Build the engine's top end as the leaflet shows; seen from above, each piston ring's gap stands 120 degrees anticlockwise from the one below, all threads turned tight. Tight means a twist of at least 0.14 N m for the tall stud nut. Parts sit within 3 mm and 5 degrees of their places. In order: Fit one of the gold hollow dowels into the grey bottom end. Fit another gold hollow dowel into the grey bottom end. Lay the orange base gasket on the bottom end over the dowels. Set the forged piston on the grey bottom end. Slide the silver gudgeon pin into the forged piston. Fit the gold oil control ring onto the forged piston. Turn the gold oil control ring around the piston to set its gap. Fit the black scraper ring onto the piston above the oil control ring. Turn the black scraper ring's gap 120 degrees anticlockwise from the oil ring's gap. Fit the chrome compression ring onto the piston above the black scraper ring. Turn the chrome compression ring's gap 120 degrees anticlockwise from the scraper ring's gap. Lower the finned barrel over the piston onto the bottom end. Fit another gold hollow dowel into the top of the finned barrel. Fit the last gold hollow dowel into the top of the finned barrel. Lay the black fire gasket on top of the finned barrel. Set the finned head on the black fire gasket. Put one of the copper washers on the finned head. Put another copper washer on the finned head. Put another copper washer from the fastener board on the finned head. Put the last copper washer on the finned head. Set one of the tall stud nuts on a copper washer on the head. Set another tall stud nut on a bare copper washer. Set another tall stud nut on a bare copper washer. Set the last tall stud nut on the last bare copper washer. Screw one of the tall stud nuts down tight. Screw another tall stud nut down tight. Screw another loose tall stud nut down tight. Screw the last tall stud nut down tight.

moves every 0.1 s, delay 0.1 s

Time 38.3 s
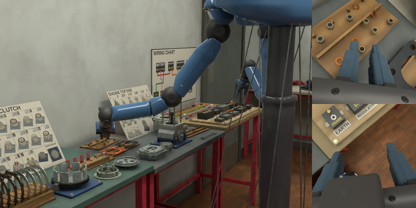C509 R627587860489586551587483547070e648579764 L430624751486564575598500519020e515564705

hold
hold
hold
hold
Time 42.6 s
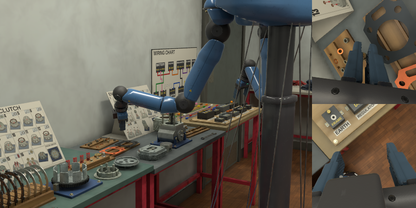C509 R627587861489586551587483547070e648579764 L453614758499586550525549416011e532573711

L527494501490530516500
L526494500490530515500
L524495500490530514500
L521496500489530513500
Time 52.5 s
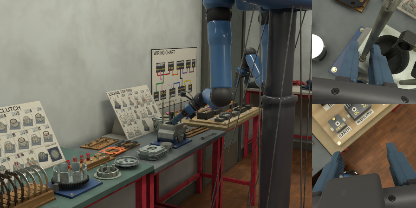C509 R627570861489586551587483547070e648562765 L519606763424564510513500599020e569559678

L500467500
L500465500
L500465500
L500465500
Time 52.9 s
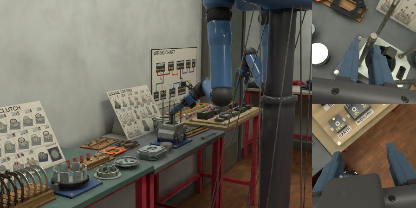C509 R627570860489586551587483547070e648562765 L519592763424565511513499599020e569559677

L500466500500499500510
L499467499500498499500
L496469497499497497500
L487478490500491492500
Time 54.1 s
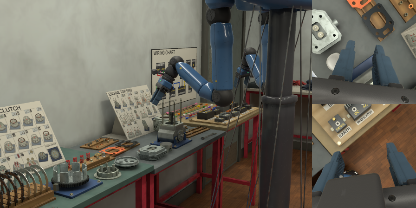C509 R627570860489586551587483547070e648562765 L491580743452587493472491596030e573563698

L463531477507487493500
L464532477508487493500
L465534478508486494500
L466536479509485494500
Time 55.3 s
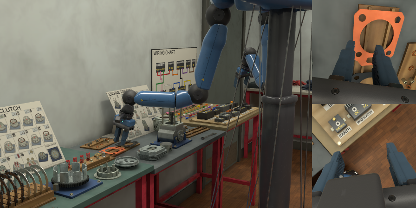C509 R627570860489586551587483547070e648562765 L452624719475596511416473548030e546560705

L500502500
hold
hold
L501508500
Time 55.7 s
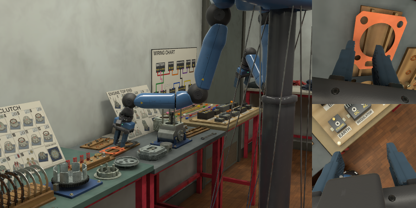C509 R627570861489586551587483547070e648562765 L452626719475596512414472543030e546560705

L502516499500500499500
L501516499
L501513499
L501511499
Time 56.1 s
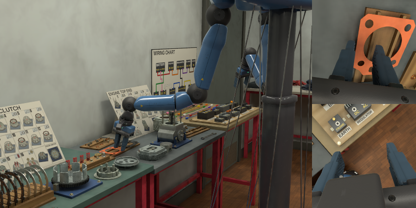C509 R627570860489586551587483547070e648562765 L452632718476596512414473543030e545560705

L500508499
L500504500
hold
hold
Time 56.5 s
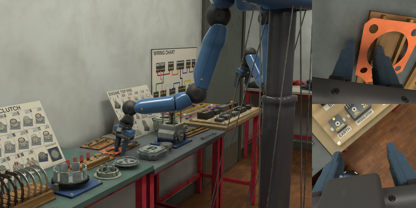C509 R627570861489586551587483547070e648562765 L452635718476596512414473543030e544560705

L500500500500499500470
hold
L500500500500500500500
hold
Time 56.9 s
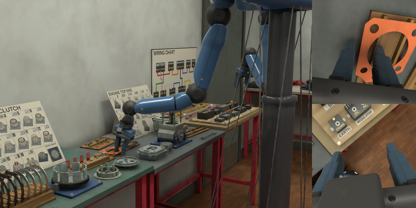C509 R627570861489586551587483547070e648562765 L452635718475596512414473542030e544560705

hold
hold
hold
hold
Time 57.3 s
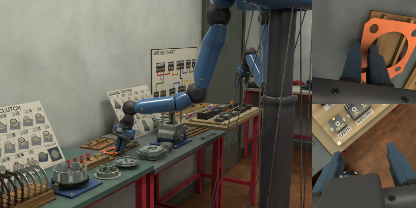C509 R627570861489586551587483547070e648562765 L452635718475596512414473543014e544560705

L500489500
L500479502
L501475512
L503474525500501500500
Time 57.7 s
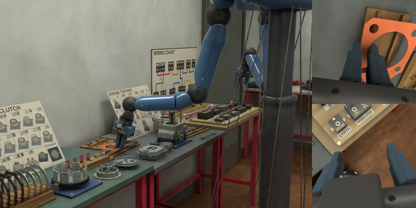C509 R627570860489586551587483547070e648562765 L452629719475596512414473542014e545560705

L507472535500502500500
L510472541500503499500
L513472543500504499500
L516473543500504500500
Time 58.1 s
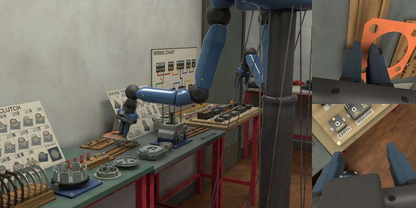C509 R627570861489586551587483547070e648562765 L456617735476596512415473546014e547561708

L520475542500505500500
L521476542501506499500
L523476542501507499500
L524477542500508499500
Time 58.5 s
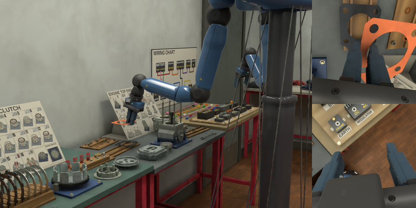C509 R627570860489586551587483547070e648562765 L464606754477596514419473552014e549561712

L526478542500509499500
L527479541500510499500
L529480540500510500500
L530481539500510500500
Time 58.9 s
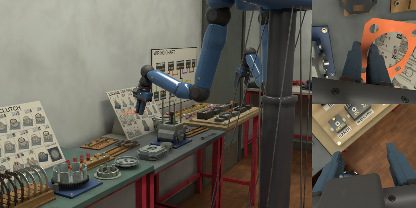C509 R627570861489586551587483547070e648562765 L476596773480597517427474563014e549560716

L532481539500511499500
L533482539500511499500
L534483538500510500500
L535483537500510500500
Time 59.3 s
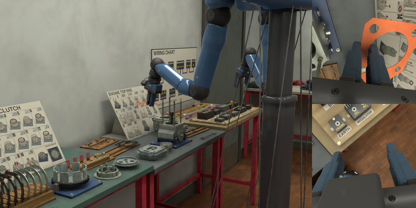C509 R627570860489586551587483547070e648562765 L490588791483597519438475574014e549559722

L536484535501510500500
L537485535501509500500
L538486534500509500500
L539486533500508499500
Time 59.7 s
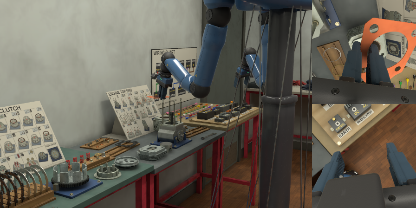C509 R627570861489586551587483547070e648562765 L507581807485597521450474583014e551558730

L541487532501507499500
L542487531501507500500
L543488529501507500500
L545489527501506499500
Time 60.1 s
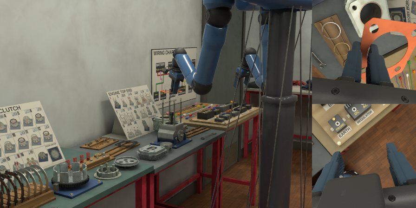C509 R627570861489586551587483547070e648562765 L525575821488596523460474588014e554555739

L545490526501505499500
L546491524501504500500
L548492522501503500500
L549493520500503499500
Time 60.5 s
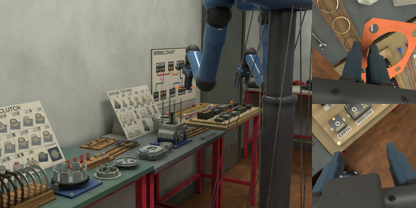C509 R627570861489586551587483547070e648562765 L545571833490596525466473590014e560552747

L547495516500502499500
L543496513501502499500
L533498508
L522499505500501500500
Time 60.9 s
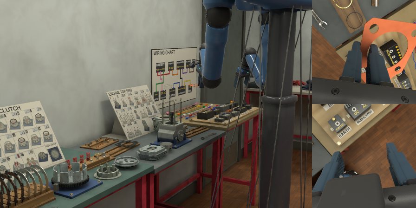C509 R627570861489586551587483547070e648562765 L565569840491596526469473591014e568548753

L510499502
L503499500
hold
hold
hold
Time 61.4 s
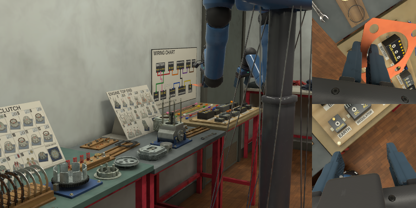C509 R627570861489586551587483547070e648562765 L570569841492596526469473591014e570548754

B499500506
B496500517
B493500530
B491500541
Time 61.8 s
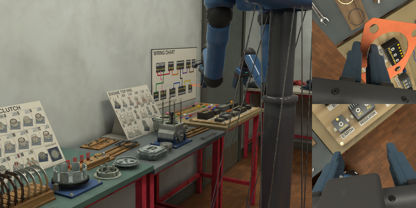C509 R623570860488586550585483550070e647562765 L566569838491596525466473590014e570548752

B489501551
B486501559
B485500566
B484499571
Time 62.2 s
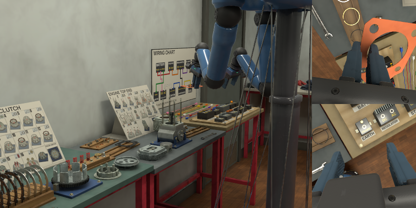C509 R604570855479586547575483563070e645562765 L552569824487596524451473583014e570548741

B484500574
B483500574
L500500500 B484500573
B484500570
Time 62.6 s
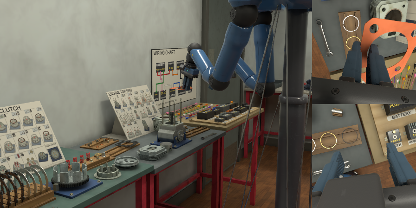C509 R581570843469586542559483579070e641562764 L537569801482596520434473570014e573548724

B486500565
B487500558
B489500549
B491500539
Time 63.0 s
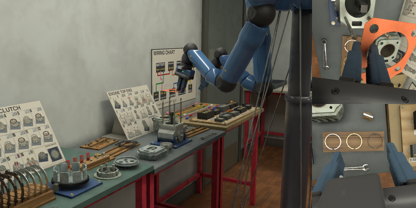C509 R564570829462586535543483589070e637562763 L529569779478596516422473556014e579548710

B494500528
B497500516
hold
hold
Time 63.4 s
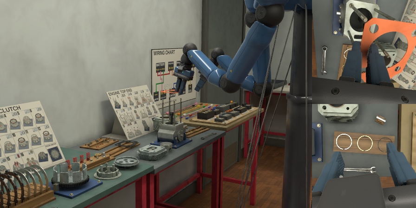C509 R558570823459586532536483592070e636562763 L527569770477596514418473550014e583548704

hold
hold
hold
L502508499
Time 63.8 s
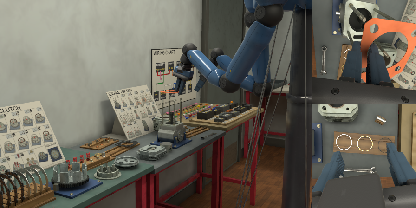C509 R558570823459586532536483592070e635562763 L526569771477596514418473550014e583548705

L502517498
L501519498
L500515500
L500508500
